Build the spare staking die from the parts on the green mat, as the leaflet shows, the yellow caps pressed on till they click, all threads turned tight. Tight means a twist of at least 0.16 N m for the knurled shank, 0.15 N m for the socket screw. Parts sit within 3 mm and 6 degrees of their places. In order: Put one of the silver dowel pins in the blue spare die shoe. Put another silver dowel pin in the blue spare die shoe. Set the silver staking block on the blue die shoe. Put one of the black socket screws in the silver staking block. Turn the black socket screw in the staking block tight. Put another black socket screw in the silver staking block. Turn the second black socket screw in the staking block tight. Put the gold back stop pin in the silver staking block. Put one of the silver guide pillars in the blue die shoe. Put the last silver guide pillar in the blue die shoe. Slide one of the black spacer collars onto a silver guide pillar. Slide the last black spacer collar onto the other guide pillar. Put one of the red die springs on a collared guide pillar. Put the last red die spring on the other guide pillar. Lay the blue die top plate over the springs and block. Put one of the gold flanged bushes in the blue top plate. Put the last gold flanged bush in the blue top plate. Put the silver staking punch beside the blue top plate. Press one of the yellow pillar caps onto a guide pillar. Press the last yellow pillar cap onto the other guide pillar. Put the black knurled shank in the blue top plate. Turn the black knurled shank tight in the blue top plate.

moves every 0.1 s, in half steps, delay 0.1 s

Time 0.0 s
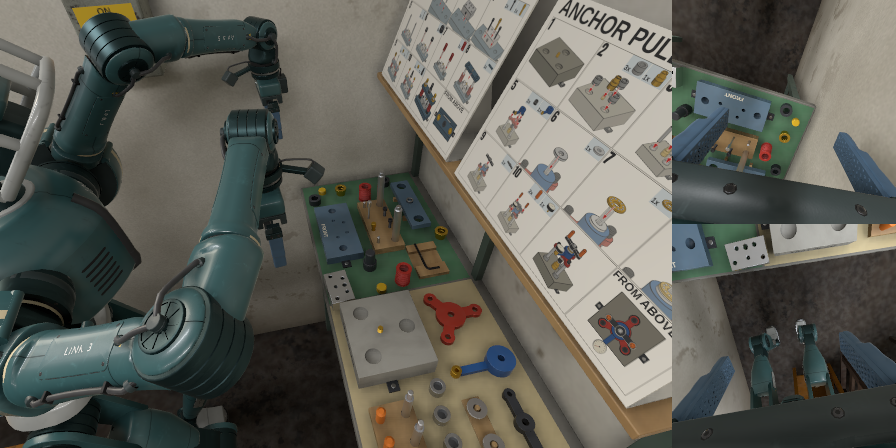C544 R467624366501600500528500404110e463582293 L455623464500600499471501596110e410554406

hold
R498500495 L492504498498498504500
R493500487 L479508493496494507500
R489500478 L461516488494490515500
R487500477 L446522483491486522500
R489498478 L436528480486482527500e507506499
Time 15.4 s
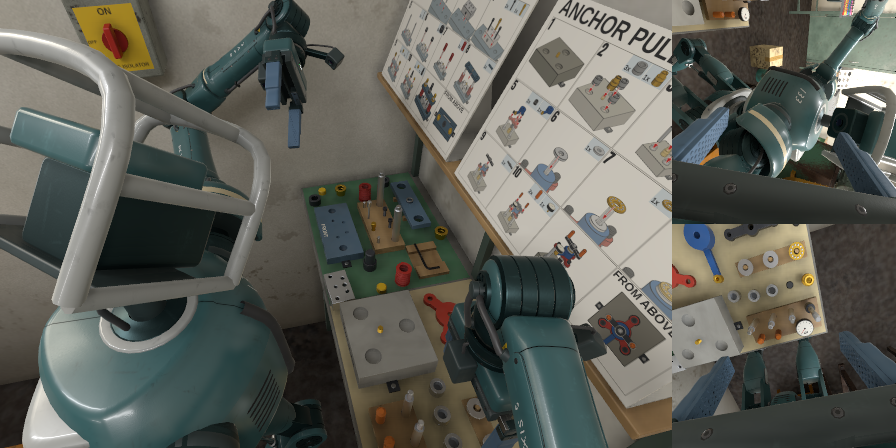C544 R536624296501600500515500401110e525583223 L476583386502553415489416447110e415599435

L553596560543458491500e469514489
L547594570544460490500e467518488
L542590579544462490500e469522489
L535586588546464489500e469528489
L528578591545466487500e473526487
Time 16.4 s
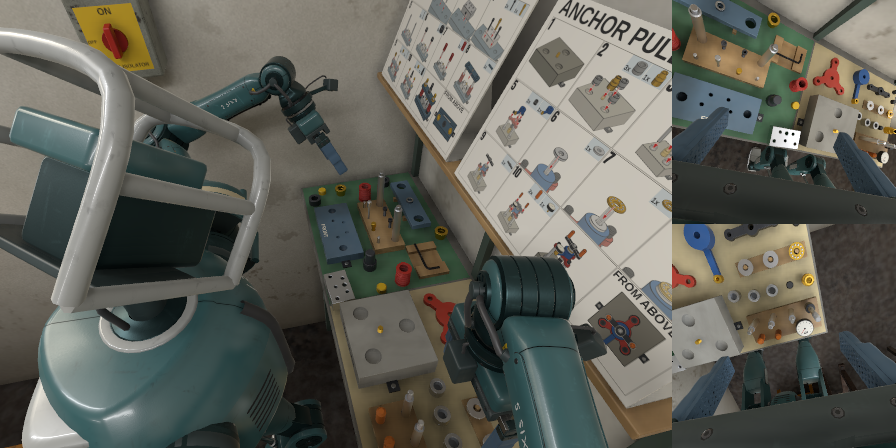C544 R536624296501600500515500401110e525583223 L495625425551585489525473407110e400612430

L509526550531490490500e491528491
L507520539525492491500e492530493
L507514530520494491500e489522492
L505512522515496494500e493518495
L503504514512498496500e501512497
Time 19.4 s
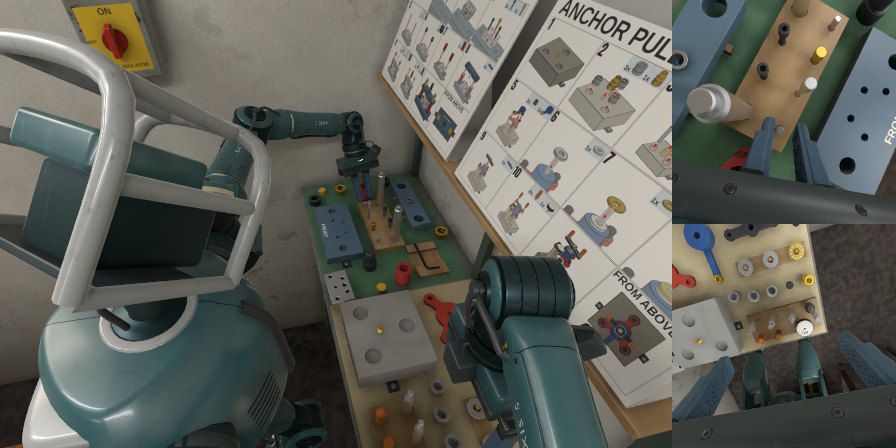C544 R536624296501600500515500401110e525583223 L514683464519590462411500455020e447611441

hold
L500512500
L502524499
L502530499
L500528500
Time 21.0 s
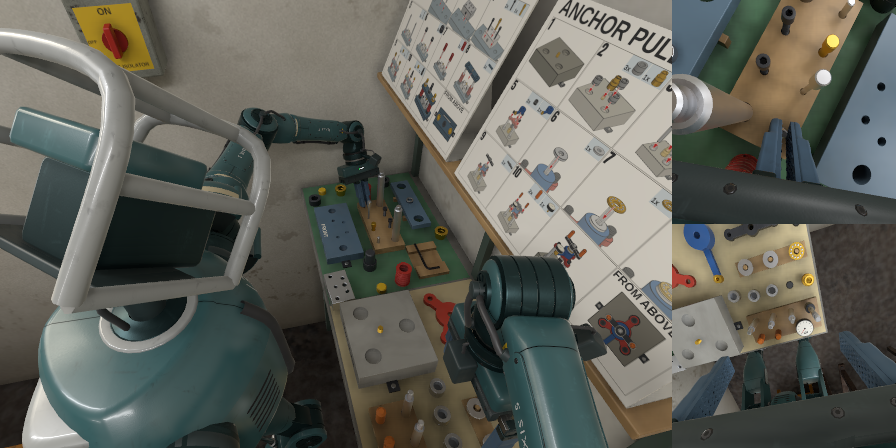C544 R536624296501600500515500401110e525583223 L514690464519591463411500455007e450612441

L500478500
L500470500
L499466498
L498468496
L490476494
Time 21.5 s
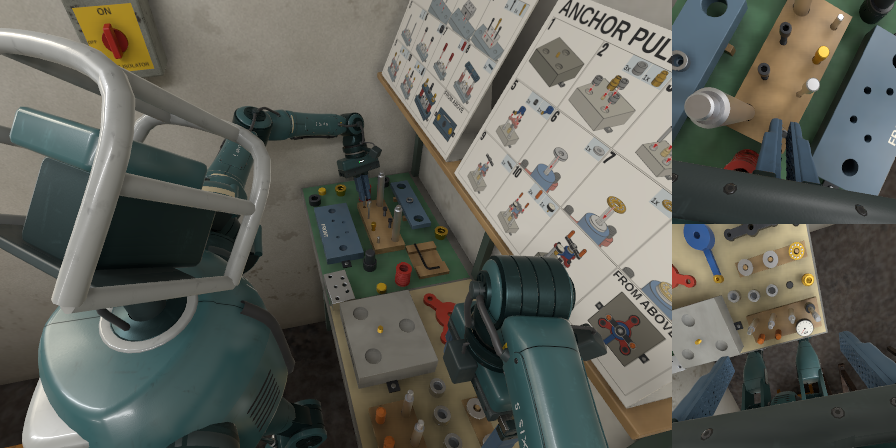C544 R536624296501600500515500401110e525583223 L514683463519591463411501455007e447611441

L465490480
L438500465
L428506459
L433506459498500501500
L449506468
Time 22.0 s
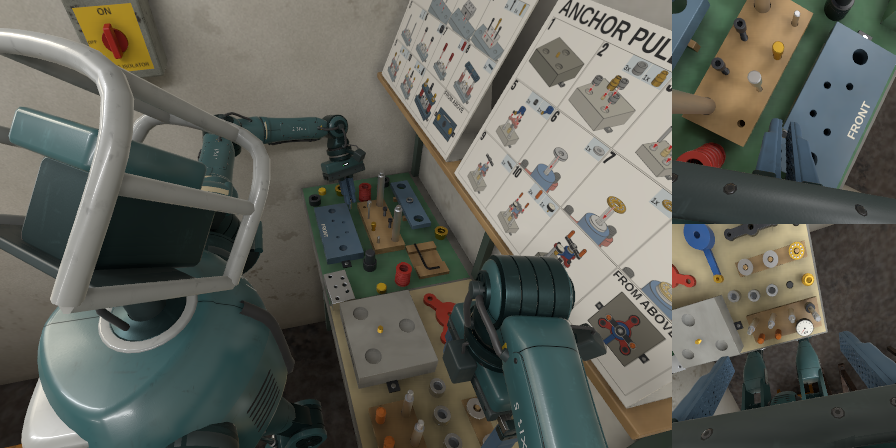C544 R536624296501600500515500401110e525583223 L502682456519591463411501455007e430615441

L466504479
L481502490
hold
hold
hold
L507500487
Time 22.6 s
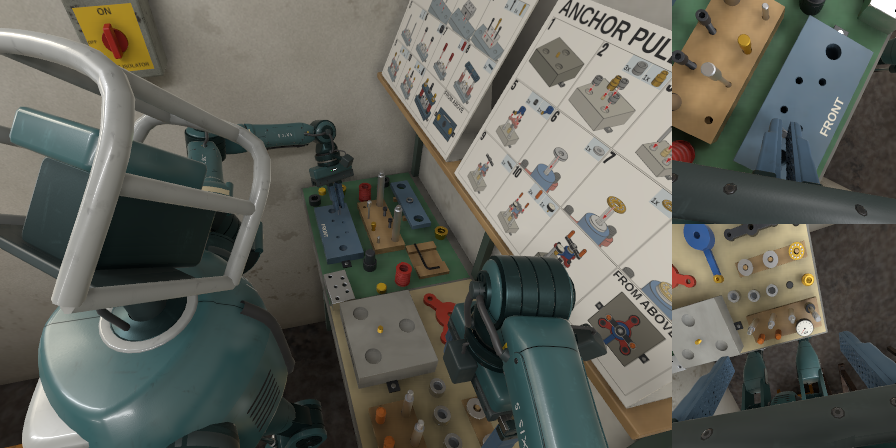C544 R536624296501600500515500401110e525583223 L495682452519591463411500455007e420618438

L514500475
L515502474
L510504481
L505506488499500498500
L502506495
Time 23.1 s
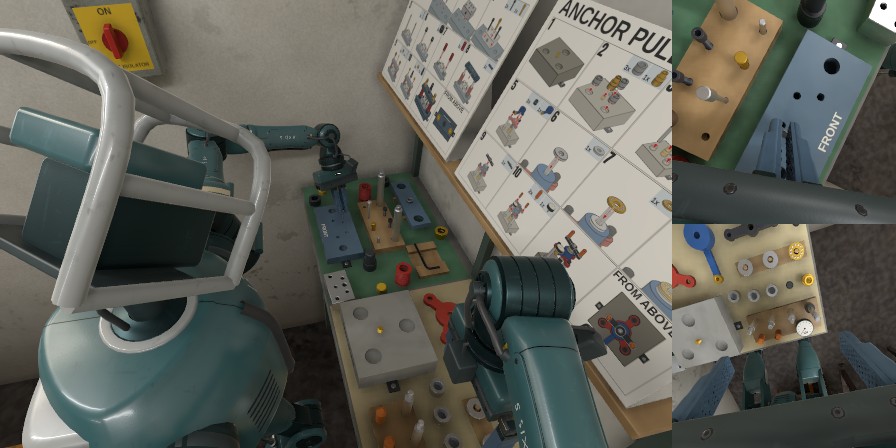C544 R536624296501600500515500401110e525583223 L498683447519591463411500455007e421618438

L502510499
L500516500
L500524500
L500526500
L500524500
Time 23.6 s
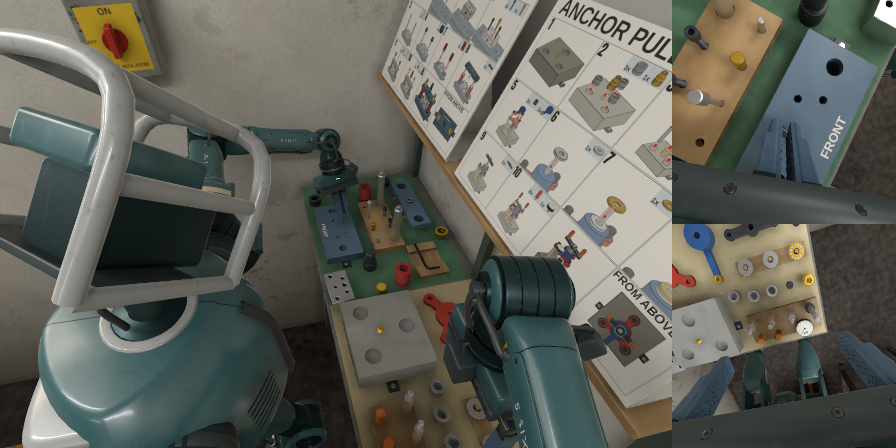C544 R536624296501600500515500401110e525583223 L498686447520590462411501455007e421617439

L500518500
hold
L498506501503500501500
hold
hold
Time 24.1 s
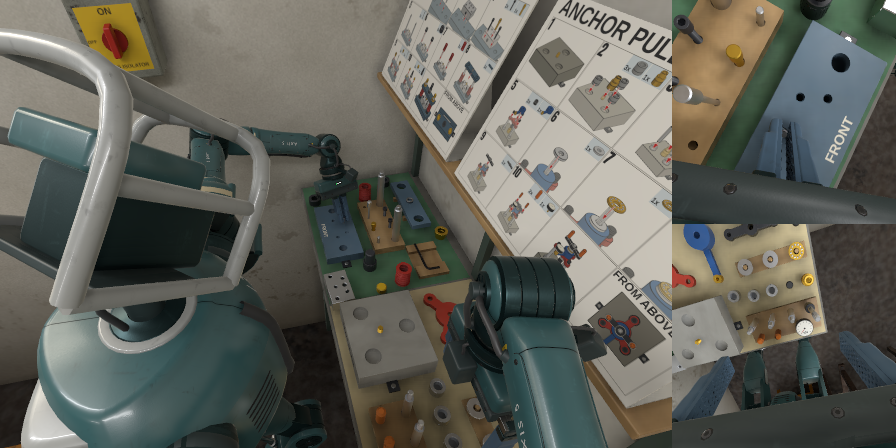C544 R536624296501600500515500401110e525583223 L498689446520591463411501455007e422617439

L500500500500500500500
hold
hold
hold
L500500500500500500510
L500500500500500500509
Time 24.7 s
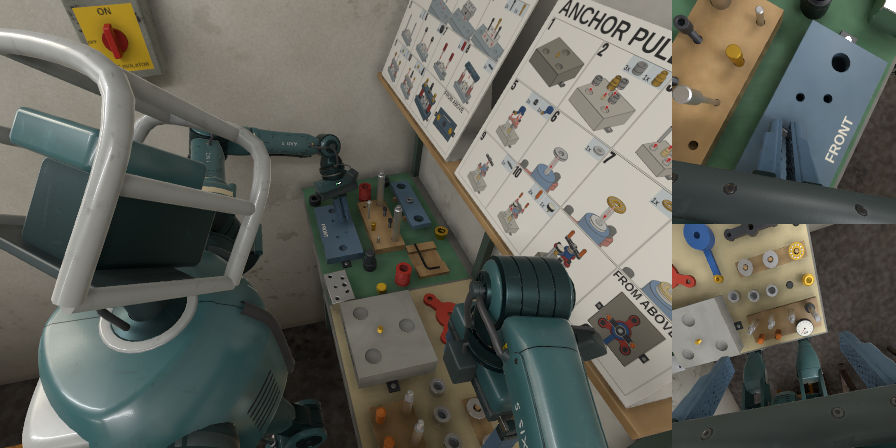C544 R536624296501600500515500401110e525583223 L498689446520591463411501455007e422617439

hold
hold
hold
L501496502
L499490503
L498482501
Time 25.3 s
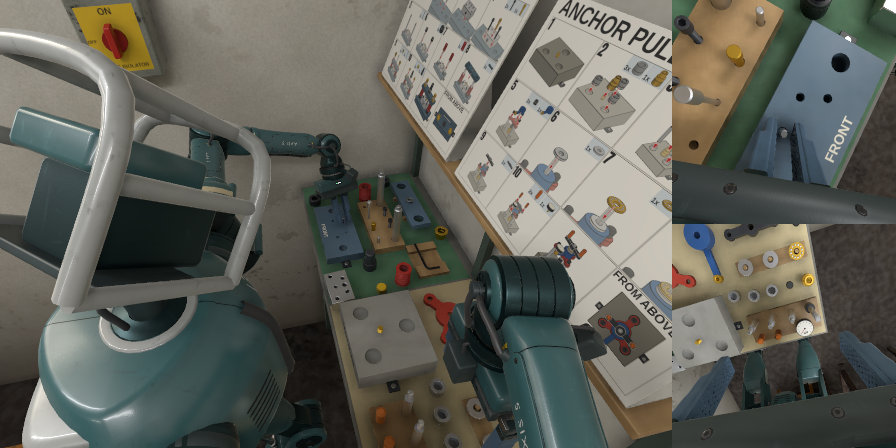C544 R536624296501600500515500401110e525583223 L498689447519591463410501455016e422617439

L501474497
L518470483
L540470465498500501504
L560478447
L574486435
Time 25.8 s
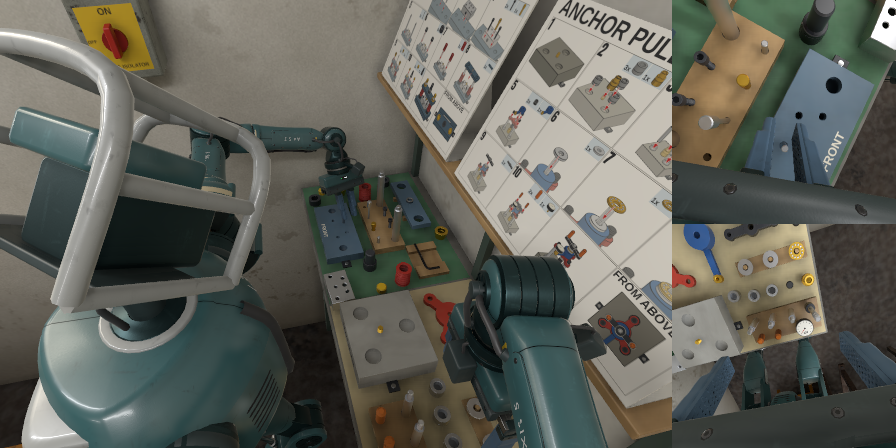C544 R536624296501600500515500401110e525583223 L502682443519591463411501455019e423617439

L576494434
L571498437
L551508455
L527518474
L509518491
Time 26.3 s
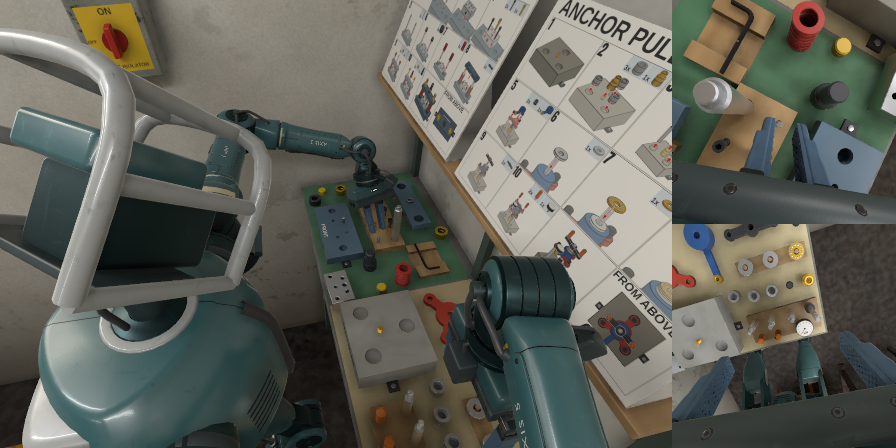C544 R537624296501600500515500401110e525583223 L521682427519591462411500455020e438613441

hold
L501500502
hold
L500500500
L500510500
L503522501
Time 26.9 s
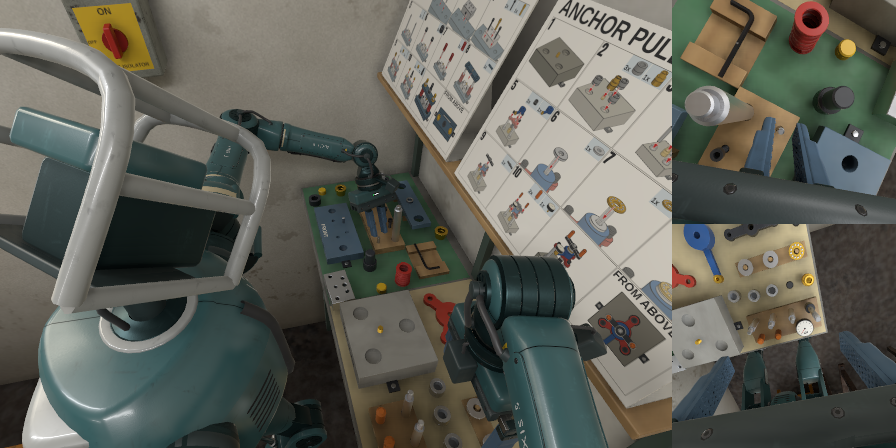C544 R536624296501600500515500401110e525583223 L522683427519591462411500455020e440613441

L503528501
L501526502
L498518501
hold
hold
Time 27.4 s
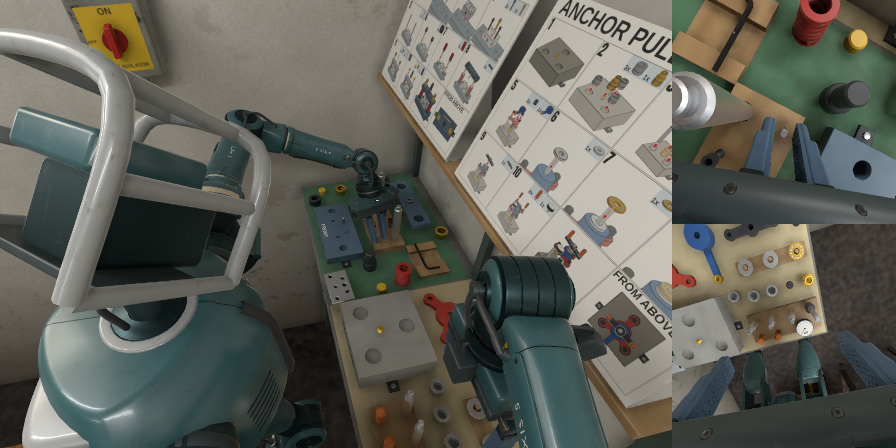C544 R536624296501600500515500401110e525583223 L522689427519591462411500455020e442613441

L500500500500500500480
hold
hold
hold
hold
